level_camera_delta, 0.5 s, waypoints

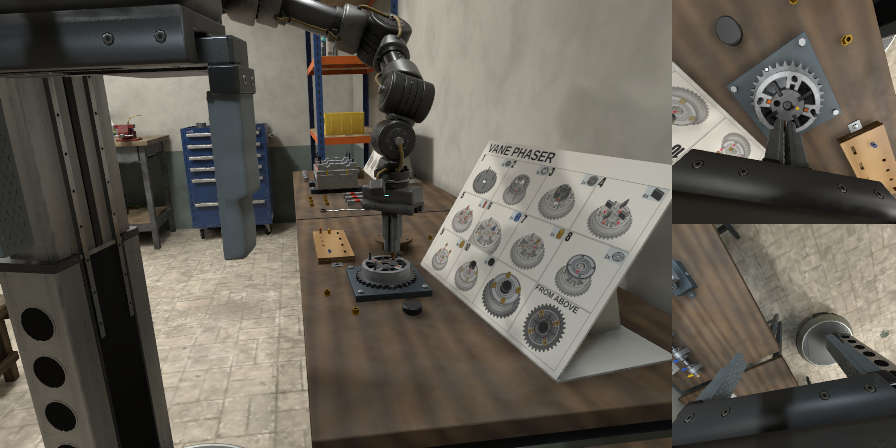R -108 56 200, 0 100 0, -99 0 10, 110. L 103 277 803, 0 100 0, -78 0 62, 4. Base. Camera 352, -1 27 96, 100 3 0

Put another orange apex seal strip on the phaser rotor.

R500500501 L500510501501499500496 B500500500
